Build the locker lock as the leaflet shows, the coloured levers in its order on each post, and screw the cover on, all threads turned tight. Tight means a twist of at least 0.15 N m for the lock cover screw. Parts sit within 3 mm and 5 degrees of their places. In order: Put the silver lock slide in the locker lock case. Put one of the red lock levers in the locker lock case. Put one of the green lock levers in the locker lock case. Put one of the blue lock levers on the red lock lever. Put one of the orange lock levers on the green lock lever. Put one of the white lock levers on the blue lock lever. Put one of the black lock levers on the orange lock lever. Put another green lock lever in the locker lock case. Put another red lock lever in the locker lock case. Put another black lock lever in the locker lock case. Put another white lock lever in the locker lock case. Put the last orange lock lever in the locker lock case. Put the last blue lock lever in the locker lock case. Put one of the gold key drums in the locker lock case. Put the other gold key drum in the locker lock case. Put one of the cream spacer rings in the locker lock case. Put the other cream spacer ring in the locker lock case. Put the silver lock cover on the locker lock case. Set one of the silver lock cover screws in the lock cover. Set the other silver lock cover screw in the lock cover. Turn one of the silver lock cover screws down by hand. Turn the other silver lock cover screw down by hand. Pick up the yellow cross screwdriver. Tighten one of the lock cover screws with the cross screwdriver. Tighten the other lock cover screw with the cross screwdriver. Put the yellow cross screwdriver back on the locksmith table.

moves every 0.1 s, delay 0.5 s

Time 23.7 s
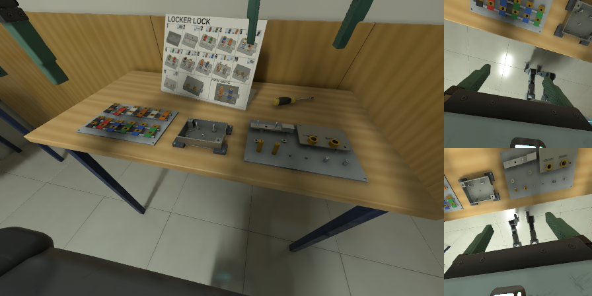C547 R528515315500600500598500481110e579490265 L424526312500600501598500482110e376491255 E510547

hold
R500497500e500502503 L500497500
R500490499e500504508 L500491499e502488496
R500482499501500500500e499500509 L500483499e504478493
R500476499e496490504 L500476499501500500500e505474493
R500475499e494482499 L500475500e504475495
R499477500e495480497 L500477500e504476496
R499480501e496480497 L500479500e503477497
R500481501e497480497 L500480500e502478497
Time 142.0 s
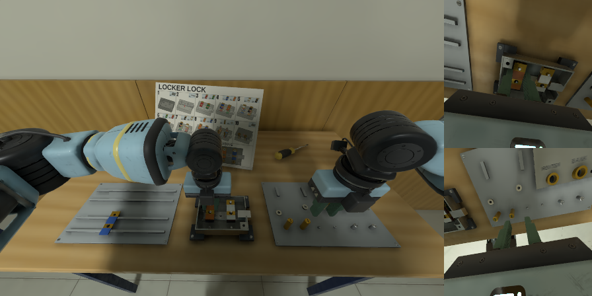C540 R563589294500600500600500499028e632533262 L493605307500600500600500497023e417547297 E500540

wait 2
L500496500
L499487500
L495482499500500500504
L487482498e488487496
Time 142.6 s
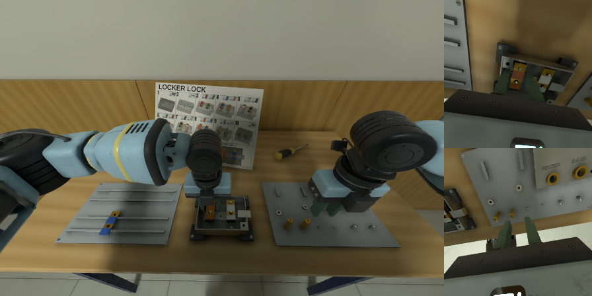C540 R563589294500600500600500499028e632533262 L493605307500600500600500497030e417548297 E500540

L476488498
L466495498
L458500496500499501500
L452501496
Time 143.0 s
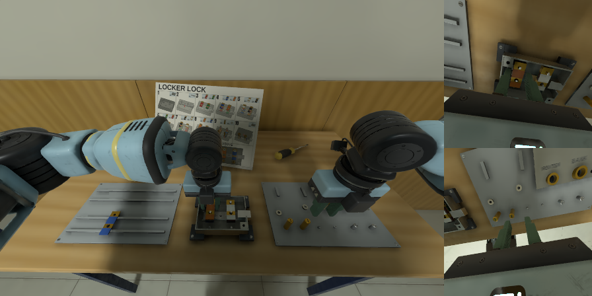C540 R563589294500600500600500499028e632533262 L493602307500600500600500497030e416545297 E500540

L449500496e455498474
L448500495500500500500
L448500495
L448501495
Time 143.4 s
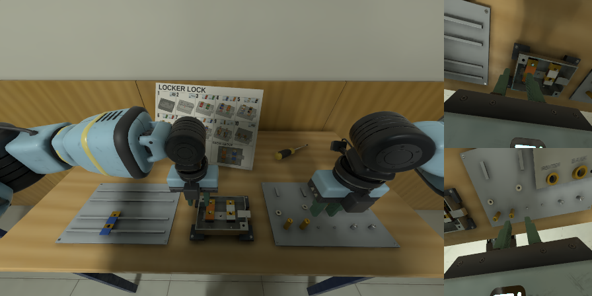C540 R563589294500600500600500499028e632534262 L481598306500600500600500497034e403543292 E500540

L448501495500499501500
L449501495
L453500496e472499462
L459501497e479498467
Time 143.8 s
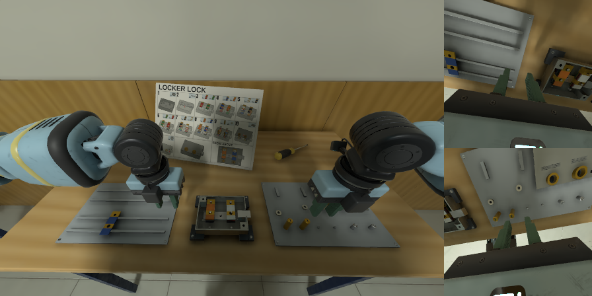C540 R563589295500600500600500499028e632534262 L459598304500600501600500498034e383544279 E500540

L469504497
L479510498
L488514499
L495514500
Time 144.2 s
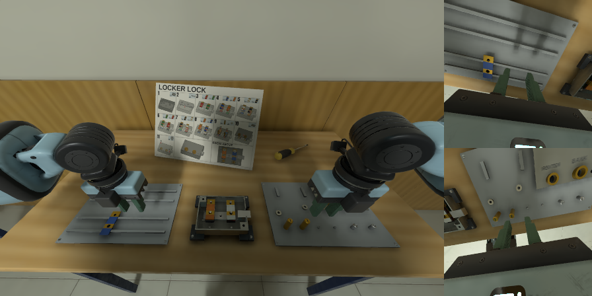C540 R563589295500600500600500499028e632534262 L439598302499600501600501499034e371545266 E500540

L498511500
hold
hold
hold
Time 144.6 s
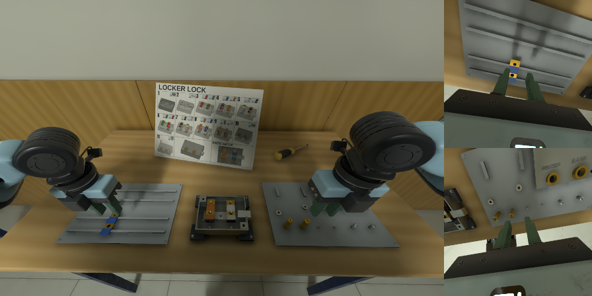C540 R563589295500600500600500499028e632534262 L425601301499600500600501499034e364545254 E500540

hold
hold
hold
hold
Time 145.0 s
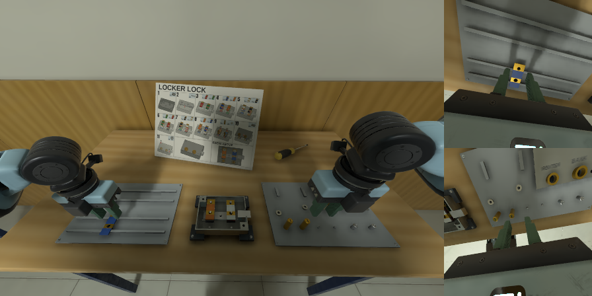C540 R563589295500600500600500499028e632534262 L423605301499600500600501499034e363547253 E500540

L501505500
L500509501
L500510501
L500508500
L500505500
L500502500501501499500
L500501500500501499484
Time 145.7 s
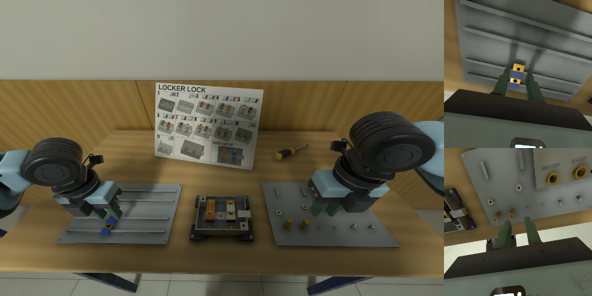C540 R563589295500600500600500499028e632534262 L424607301499600500600501498034e363547253 E500540

L500501500500500500500
hold
hold
L500500500
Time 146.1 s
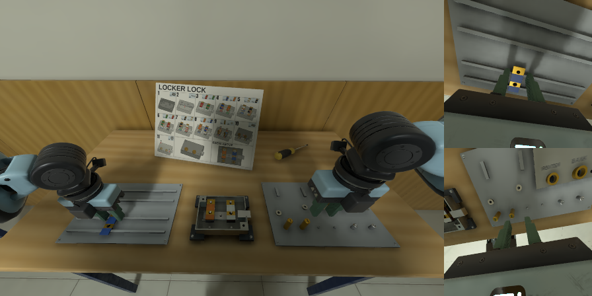C540 R562589295500600500600500499028e632534262 L424609301499600501600501498034e363548253 E500540

L500491500500500500493
L501480500
L508473500
L517473501
L529483503499501501500e515489527
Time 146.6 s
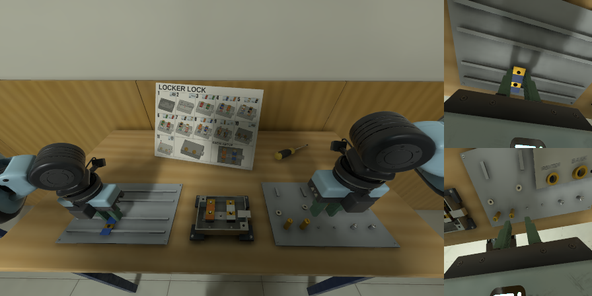C540 R563589295500600500600500499028e632534262 L424609301500600501600500498023e363548253 E500540

L540493504
L548499505500500500500
L551501505
L552501505
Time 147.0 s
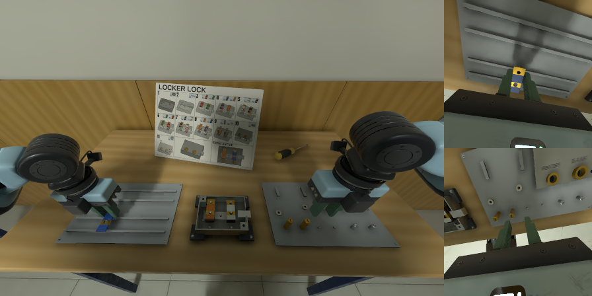C540 R563589295500600500600500499028e632534262 L425602301500600501600500498023e364546254 E500540

L553501505e541497538
L553501505
L553500505
L553500505
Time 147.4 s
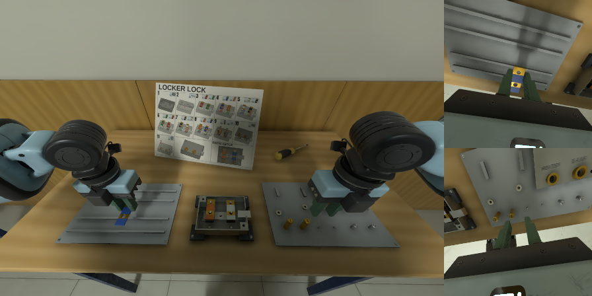C540 R563589294500600500600500499028e632534262 L441597303499600500600501497023e373543268 E500540

L553501505
L553501505e548498520
L552501505500500499500e548497516
L547501504
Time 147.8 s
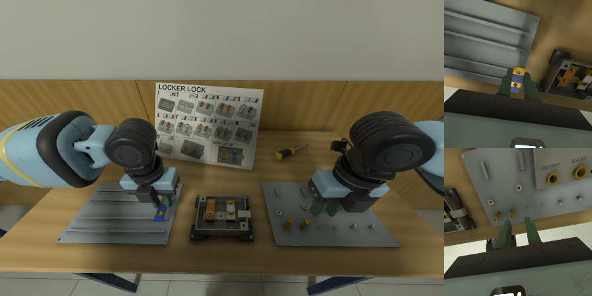C540 R563589294500600500600500499028e632533262 L464597305498600501600502498023e390543285 E500540

L541501503
L531503503
L520505502
L511509501
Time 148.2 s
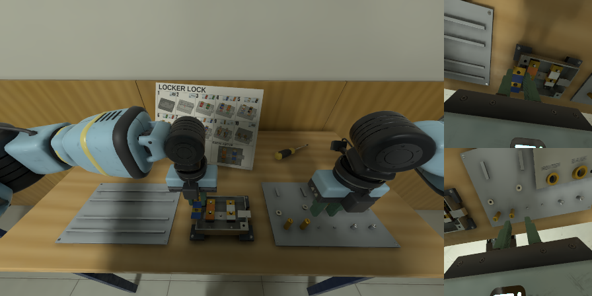C540 R563589294500600500600500499028e632533262 L488598307498600501600502498023e412543295 E500540

L505510501500500500500
L501507501
hold
hold
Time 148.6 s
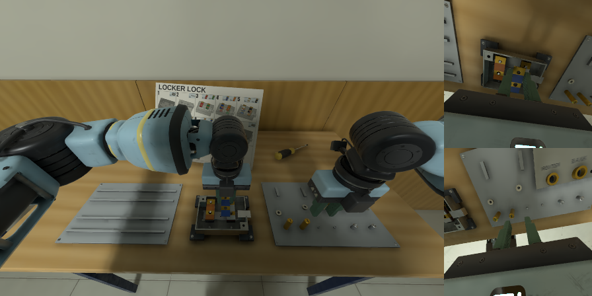C540 R562589294500600500600500499028e632534262 L507599308499600501600501498023e431544299 E500540

hold
hold
hold
hold
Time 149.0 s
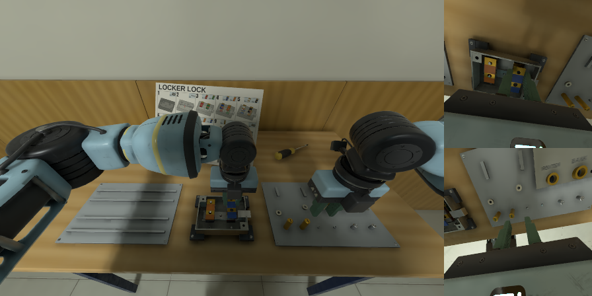C540 R563589294500600500600500499028e632533262 L509602309499600501600501498023e432545300 E500540

L500501500
L499504500
L499506500
L500505500
L500505500
L500506500
L500504500
L500502500
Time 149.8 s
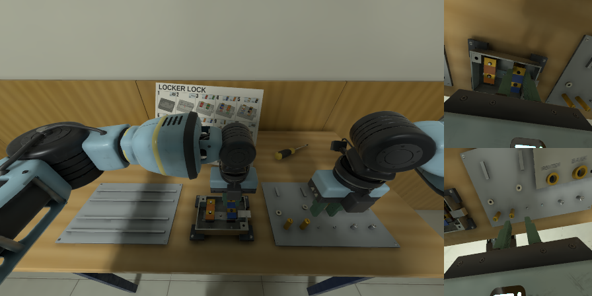C540 R563589294500600500600500499028e632534262 L508603309499600501600501498023e432546300 E500540

hold
hold
hold
L500501500500501500510
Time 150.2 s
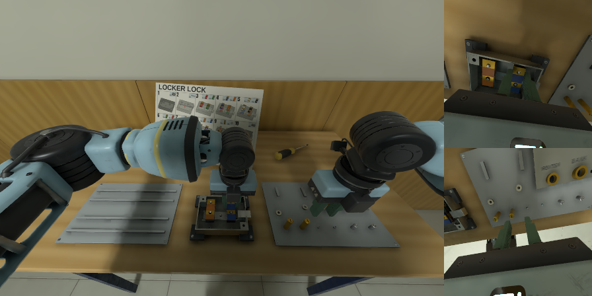C540 R563589294500600500600500499028e632534262 L508606309499600501600501498023e432548300 E500540

L500501500500501500507
hold
hold
L500499500
R493502500 L500492500
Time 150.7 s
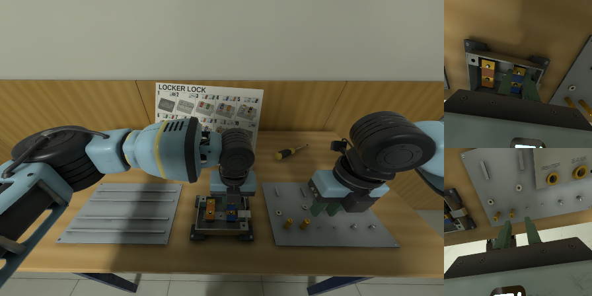C540 R563589294500600500600500499028e632534262 L508606309499600501600501498023e432548300 E500540

R484504500 L498483500500500500530
R476506500 L492480499e491486499
R471507500 L484480499
R475509499 L473485498
R482510500 L463489497500499499500
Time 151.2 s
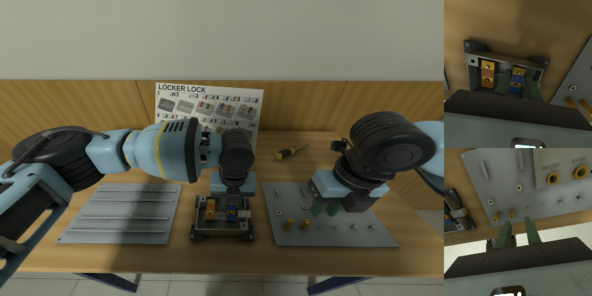C540 R563589294500600500600500499028e632534262 L508606309499600501600501497030e432548300 E500540

R489511500500500501500 L456491496
R495511500 L452490495e456493486
R498508500 L451490495499500501500
L451490495
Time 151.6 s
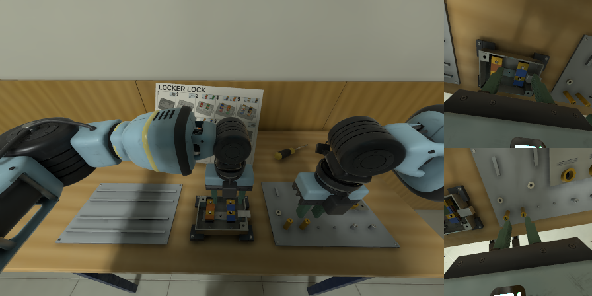C540 R552592295500600500600500500028e624533272 L504597308499600501600501497060e425542299 E500540

L451491496
L451491495500499500500
L451490495
L451490495e462497468
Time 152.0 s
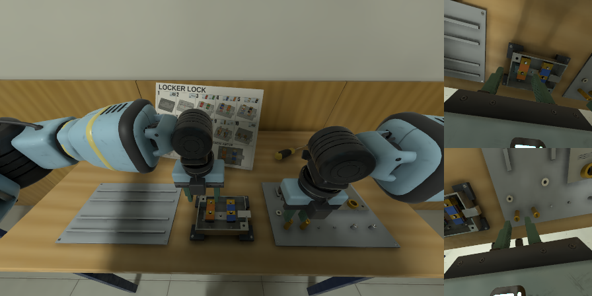C540 R548596295499600500600501500028e622535275 L487593307500600501600500498060e410541295 E500540

Re500496500 L451490496e465495466
L454491496
L463493496
L475496497
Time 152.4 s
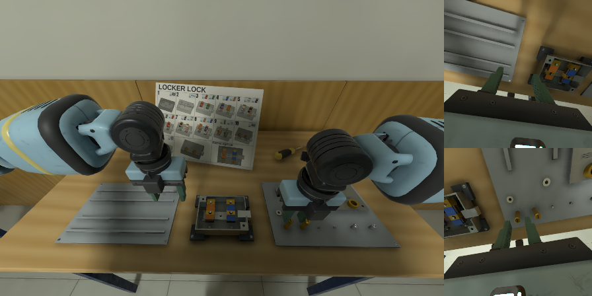C540 R547597295499600500600501500028e622535275 L465589305500600501600500498060e390540284 E500540

L487497499
L496499500
hold
hold
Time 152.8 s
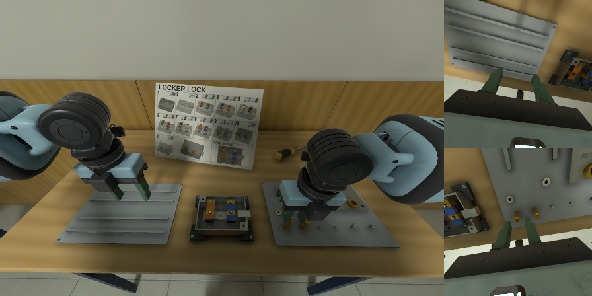C540 R547597295499600500600501500028e622534275 L442584303500600501600500499060e372539267 E500540

R500506500500501500500 L500500500
R499511500
R499513500500501500500
R499512500500502499500
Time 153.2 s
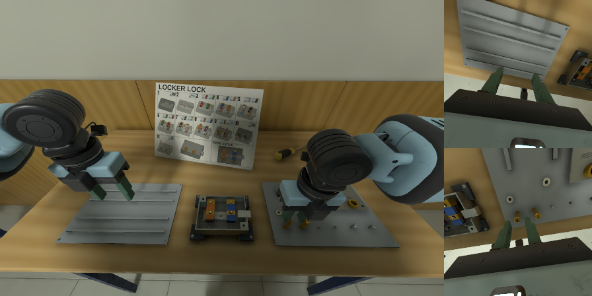C540 R547597295499600500600501500028e622534275 L437583302500600500600500499060e370539264 E500540

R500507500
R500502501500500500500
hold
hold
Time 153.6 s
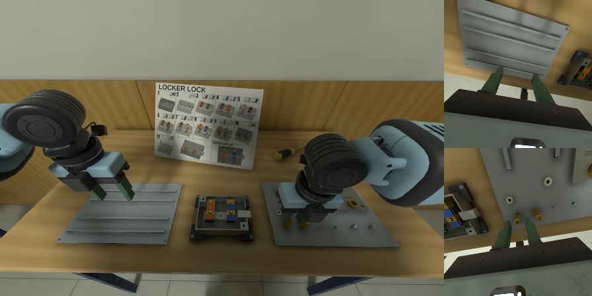C540 R547601295499600500600501498028e621536275 L437584302500600500600500499060e370539264 E500540

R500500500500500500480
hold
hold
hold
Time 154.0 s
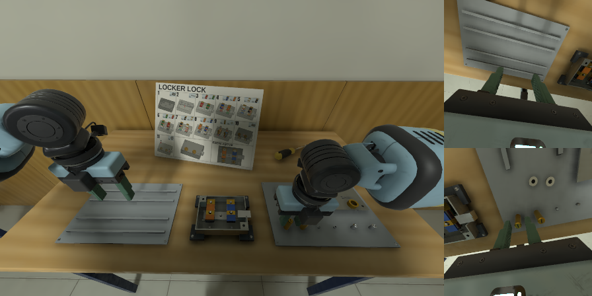C540 R547603295500600500600500497028e621537276 L437583302500600500600500499060e370539264 E500540

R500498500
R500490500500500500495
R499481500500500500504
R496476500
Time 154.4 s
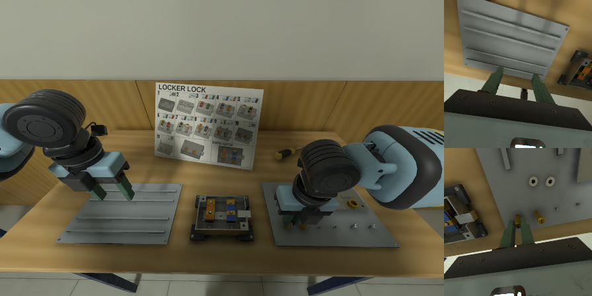C540 R547603295500600500600500497013e621537276 L437583302500600500600500499060e370539264 E500540

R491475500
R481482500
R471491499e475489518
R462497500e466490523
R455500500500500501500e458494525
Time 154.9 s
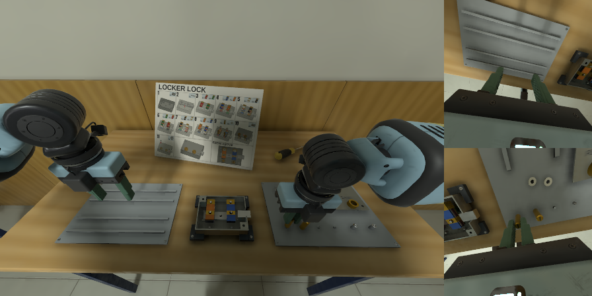C540 R547598295500600500600500497012e621535276 L437583302500600500600500499060e370539264 E500540

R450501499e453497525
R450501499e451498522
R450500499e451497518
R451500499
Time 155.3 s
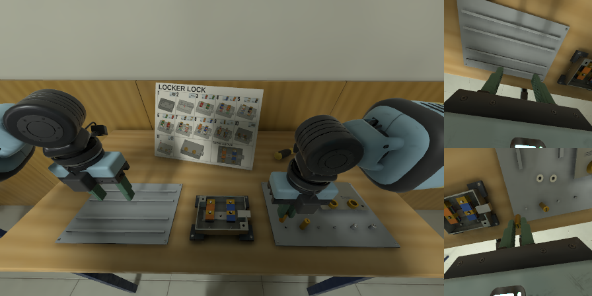C540 R539591295500600499600500497013e614530280 L437583302500600500600500499060e370539264 E500540

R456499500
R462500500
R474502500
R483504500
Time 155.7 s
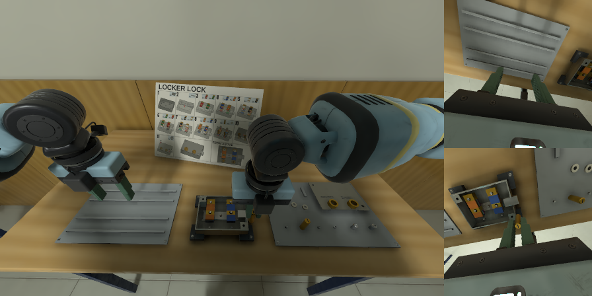C540 R518591295500600499600500497013e595528291 L437583302500600500600500499060e370539264 E500540

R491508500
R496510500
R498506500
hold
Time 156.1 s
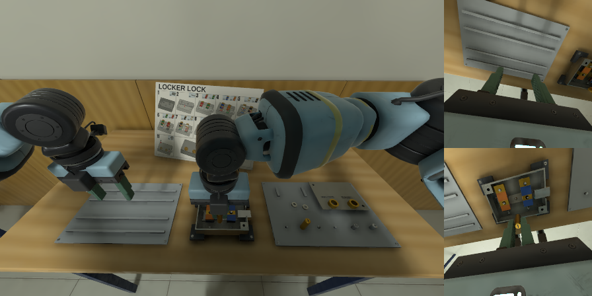C540 R499590295500600499600500497013e575528296 L437583302500600500600500499060e370539264 E500540

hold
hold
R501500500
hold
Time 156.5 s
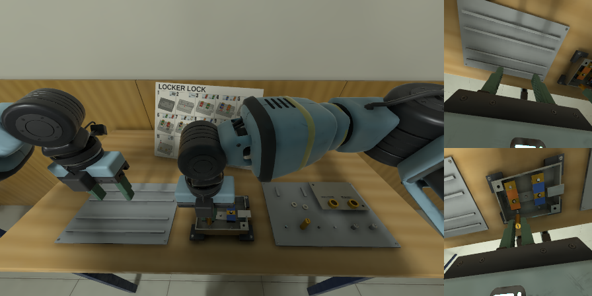C540 R494593295499600500600501497013e570530297 L437583302500600500600500499060e370539264 E500540

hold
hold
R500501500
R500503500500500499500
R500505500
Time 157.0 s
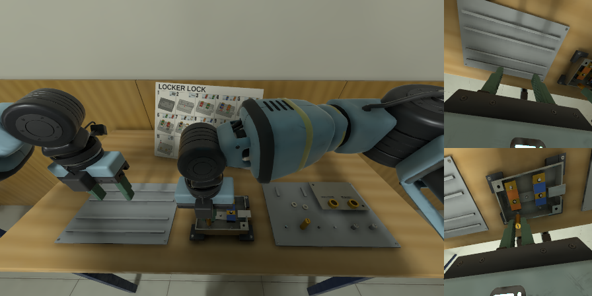C540 R494594295499600500600501497013e570530297 L437583302500600500600500499060e370539264 E500540

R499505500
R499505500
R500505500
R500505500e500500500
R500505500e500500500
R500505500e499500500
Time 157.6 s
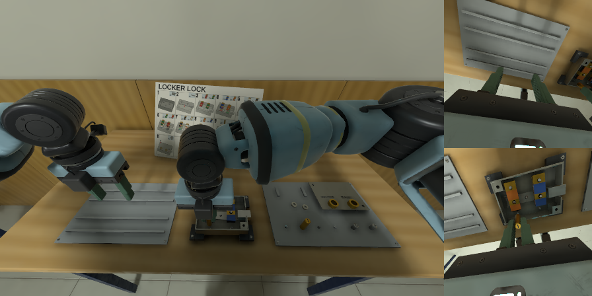C540 R494595295500600500600500497013e570531297 L437583302500600500600500499060e370539264 E500540

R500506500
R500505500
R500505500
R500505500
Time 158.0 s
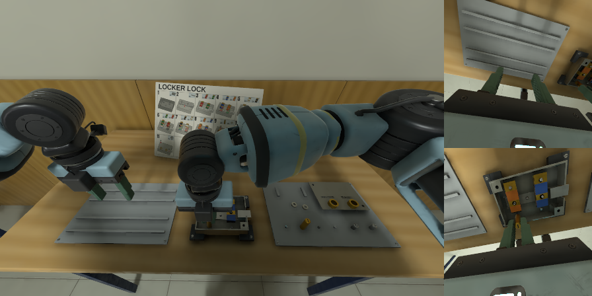C540 R494598295500600500600500497013e569532298 L437583302500600500600500499060e370539264 E500540

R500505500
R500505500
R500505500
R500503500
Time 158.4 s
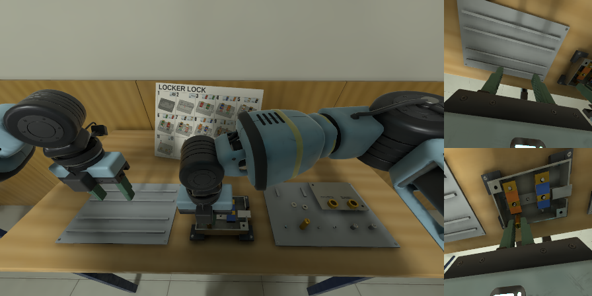C540 R493600295500600500600500497013e569533298 L437584302500600500600500499060e370540264 E500540

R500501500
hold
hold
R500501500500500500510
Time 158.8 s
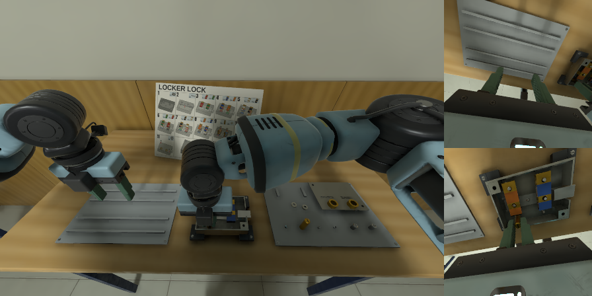C540 R494603295500600500600500497013e569534298 L437584302500600500600500499060e370540264 E500540

R500501500500500500509
hold
hold
R501495500
R501485500
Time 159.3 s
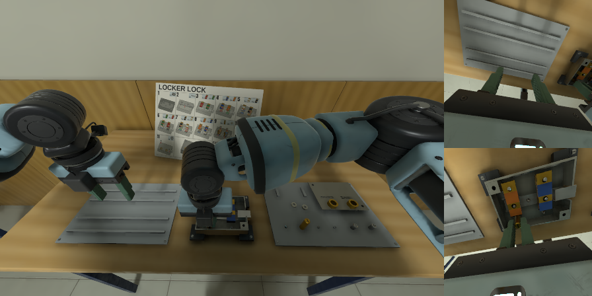C540 R493603295500600500600500497013e569534298 L437584302500600500600500499060e370540264 E500540

R505480500500500500506
R512481500
R523485500
R535492500
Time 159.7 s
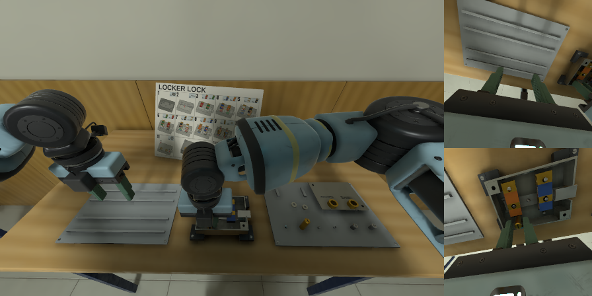C540 R494603295500600500600500497022e569535298 L437584302500600500600500499060e370539264 E500540

R544497501500499500500e543495490
R551499501 Le500499500
R553499500
R554498501
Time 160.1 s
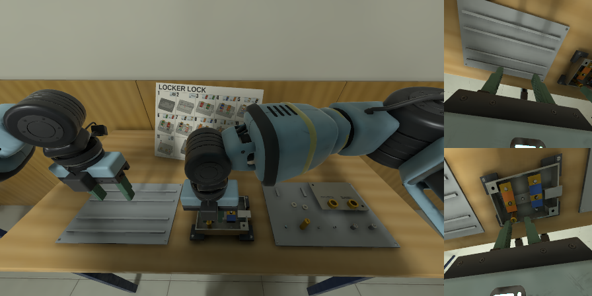C540 R497595295500600500600500497028e572531297 L437584302500600500600500499060e370540264 E500540

R554500500
R554499500
R552499501500499499500
R549499501
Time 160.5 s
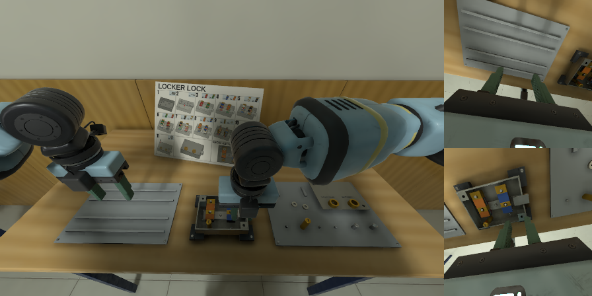C540 R517593295500600500600500498028e591529293 L437583302500600500600500499060e370539264 E500540

R540500500e531502470
R528502500
R517506501
R509511500
